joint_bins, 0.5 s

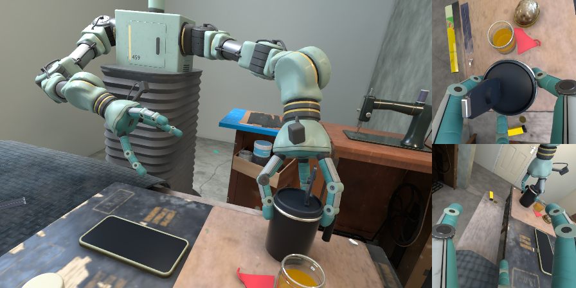R joints 59 -2 -68 70 99 -42 63, 526 281 95, 8 93 -36, 100 -9 -1, 142, tips 0 -82 147, 71 41 147, -72 41 146. L joints 79 51 -75 42 -125 72 -99, 663 602 77, 43 17 -89, 34 -94 -1, 67, tips 0 55 147, 27 -23 150, -27 -22 150. Torso joints 248. Camera 1041 531 305, -92 -21 -34, -25 96 10

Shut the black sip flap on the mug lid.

128 128 128 128 128 128 128 255 128 128 128 128 128 128 128 128 128 128 127 128 126 128 128 127 170 128 148 128 134 127 126 122 126 126 128
